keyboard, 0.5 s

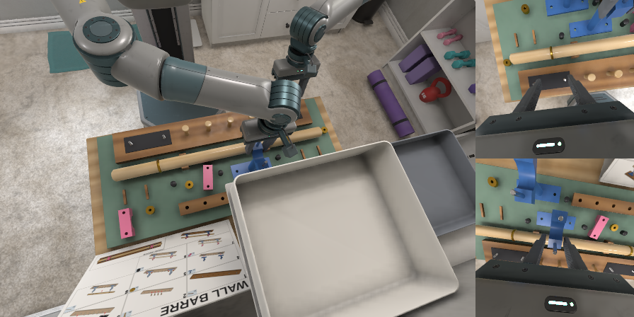R 129 622 236, 0 100 0, -97 0 -26, 46. L 238 640 409, 7 97 -25, -97 0 -26, 69. Base. Camera 772, 11 95 30, 99 -11 0

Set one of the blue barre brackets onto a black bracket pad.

R> a1 r6 x46
